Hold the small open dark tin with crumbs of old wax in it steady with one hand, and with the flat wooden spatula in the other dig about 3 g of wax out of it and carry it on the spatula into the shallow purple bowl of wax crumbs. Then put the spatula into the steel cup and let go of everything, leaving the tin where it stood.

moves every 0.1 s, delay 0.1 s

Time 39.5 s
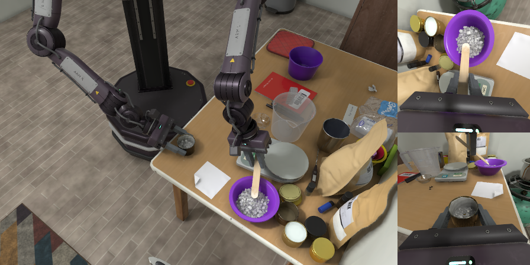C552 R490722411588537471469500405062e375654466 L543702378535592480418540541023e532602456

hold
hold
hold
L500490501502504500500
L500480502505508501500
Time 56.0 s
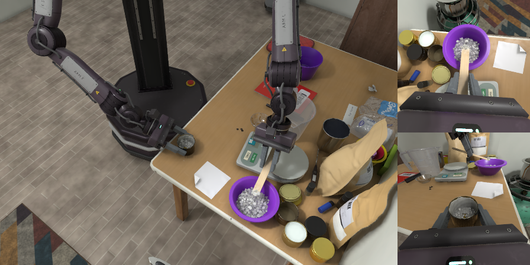C552 R490722411588537471469500405061e376654466 L551705377492591458417517553023e556603472

L497494496508507479500
L498494497507506481500
L498495498505504486500
L498496499503503491500
hold
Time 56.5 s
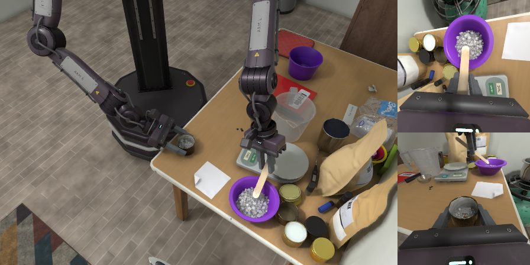C552 R490722411588537471469500405061e376654466 L550703374519593469432535564023e543599461

L499499501500500499500
hold
hold
hold
hold
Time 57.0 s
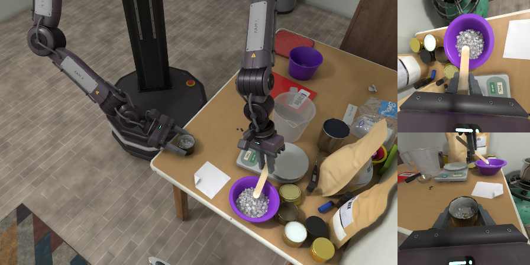C552 R490722411588537471469500405061e376654466 L550703374521593470433536565023e541599460

hold
L497490503503500500500
L493480505505500499500
L483471513509501499500
L472468523513501499500
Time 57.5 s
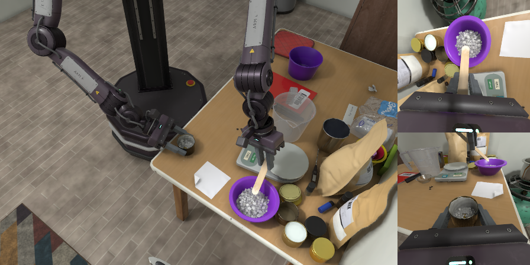C552 R490722411588537471469500405061e376654466 L548697376522594475434533567023e540596459

L461470533515500497500
L453474541517499496500
L450479543518499496500
L449484543518499496500e461487486
L447493543518499494500e446488484
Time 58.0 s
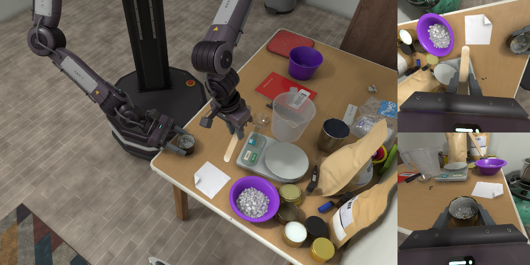C552 R490722411588537471469500405061e376654466 L524683395527596504435515574023e533586456

L447501542518498492500e434496485
L451507537516498492500e430505489
L458510531513498493500e438514495
L468515524509498495500e453521499
L479519517506499497500e467526501
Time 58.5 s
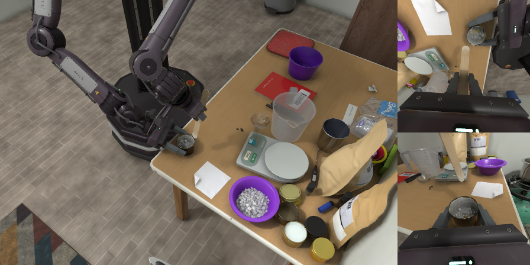C552 R490722411588537471469500405061e376654466 L498686414538587532433502575023e501585450

L490521510
L497523505
L501523503
L502522502
L502518501
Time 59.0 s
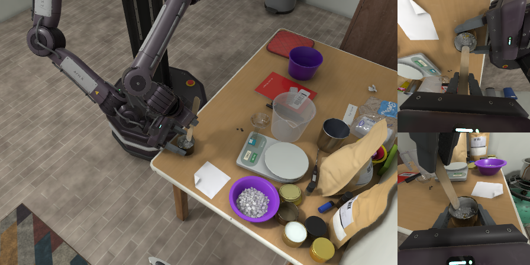C552 R490722411588537471469500405061e376654466 L494699418540585535433501574023e492596450

L501515502499500501500
L501512501494500505500
L501509500489500511500e553485494
L501509500485500516500e571484500
L501512501482500519500
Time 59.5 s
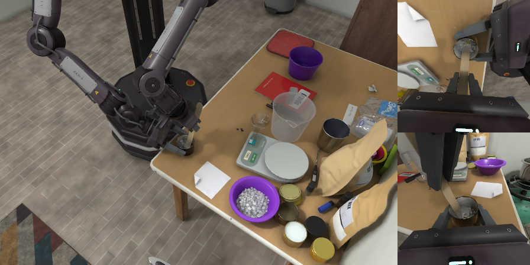C552 R490722410588537471469500405062e376654466 L495705418531592526433502574023e503598449

L502514502481500520500
L503513505483500518500
L501511504486500515500e550508522
L499508502490500512500e536513519
L500504501493500507500e523509514
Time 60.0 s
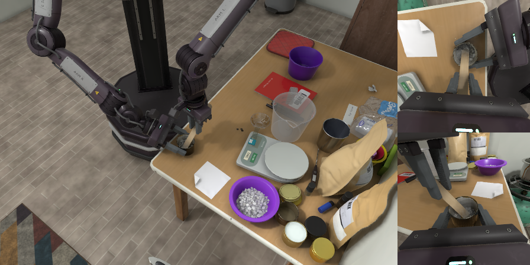C552 R490722411588537471469500405062e375654466 L496712419500600496432503573023e538595458

L500501501495500505500e515506510
L500501502494500507500
L502501504491500510500e528513524
L504502505489500511500
L505502505489500512500
